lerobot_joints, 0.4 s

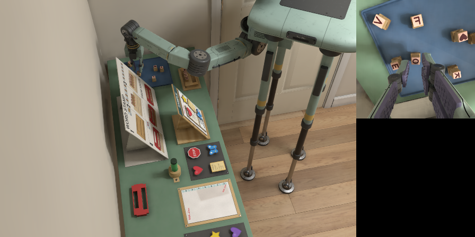R joints -71 103 85 80 78 97 60, 729 286 863, 0 -1 -100, -94 -33 1, 21. Torso joints 558. Base. Camera -167 1501 2316, 30 -54 -79, -90 -43 -5
{"j1.pos": -70.9, "j2.pos": 102.8, "j3.pos": 85.1, "j4.pos": 80.4, "j5.pos": 77.8, "j6.pos": 97.0, "j7.pos": 60.0, "grip.pos": 18, "t1.pos": 557.7, "forward.pos": 0.0, "left.pos": 0.0, "turn_left.pos": 0.0}

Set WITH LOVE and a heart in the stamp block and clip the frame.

{"j1.pos": -71.1, "j2.pos": 102.4, "j3.pos": 85.4, "j4.pos": 81.0, "j5.pos": 78.2, "j6.pos": 96.4, "j7.pos": 59.2, "grip.pos": 18, "t1.pos": 557.7, "forward.pos": 0.0, "left.pos": 0.0, "turn_left.pos": 0.0}
